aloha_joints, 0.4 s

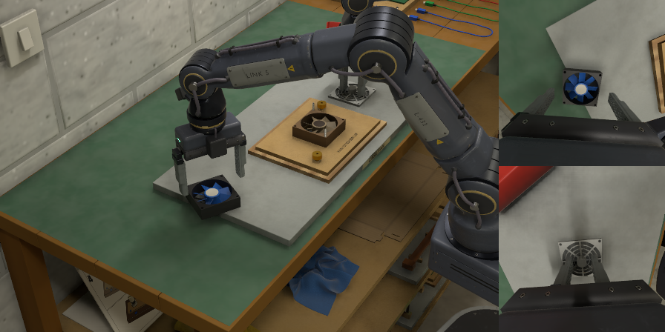R joints -22 46 11 78 -27 70 -56, 499 9 38, 0 0 -100, -99 -16 0, 34. L joints 21 23 -9 75 -15 73 -45, 453 485 74, 0 0 -100, -33 -94 0, 104. Torso joints 425. Base. Camera -466 1275 986, 58 -56 -59, -71 -70 -4
[0.370, 0.402, -0.159, 1.312, -0.256, 1.266, -0.793, 0.95, -0.392, 0.804, 0.200, 1.358, -0.469, 1.219, -0.976, 0.31, 0.425, 0.000, 0.000, 0.000]

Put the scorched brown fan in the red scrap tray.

[0.370, 0.401, -0.159, 1.312, -0.256, 1.266, -0.793, 0.95, -0.400, 0.790, 0.205, 1.332, -0.462, 1.259, -0.983, 0.67, 0.425, 0.000, 0.000, 0.000]
